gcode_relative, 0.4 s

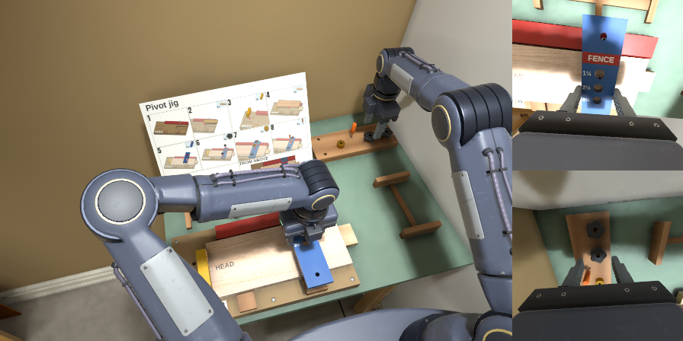R 648 -273 944, 0 0 -100, -100 0 0, 52. L 363 29 962, 0 1 -100, 2 -100 -1, 58. Base. Camera 81 177 1673, 57 -10 -82, -23 -97 -4

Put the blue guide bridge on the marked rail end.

T2 G91 G1 X-1.5 Y-2.1 Z-0.4 A0.0 B0.0 C-0.5 S47.7
